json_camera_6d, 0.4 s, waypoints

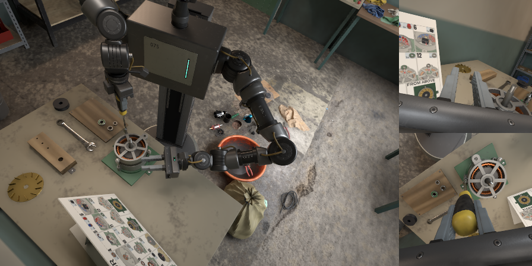R -283 -109 835, -19 56 81, 59 72 -36, 29. L -199 111 835, -97 3 -25, -16 -83 53, 24. Base. Camera 973, 18 -55 -81
{"right": {"position": [-0.283, -0.109, 0.835], "rotation": [0.786, -0.406, 0.467, 0.588, 0.725, -0.360], "gripper": 0.029}, "left": {"position": [-0.199, 0.111, 0.835], "rotation": [0.190, -0.554, -0.810, -0.159, -0.832, 0.532], "gripper": 0.024}, "base": [0.000, 0.000, 0.000]}

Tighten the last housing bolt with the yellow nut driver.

{"right": {"position": [-0.283, -0.108, 0.837], "rotation": [0.369, -0.723, 0.584, 0.910, 0.408, -0.070], "gripper": 0.000}, "left": {"position": [-0.199, 0.111, 0.835], "rotation": [0.190, -0.554, -0.810, -0.159, -0.832, 0.532], "gripper": 0.024}, "base": [0.000, 0.000, 0.000]}
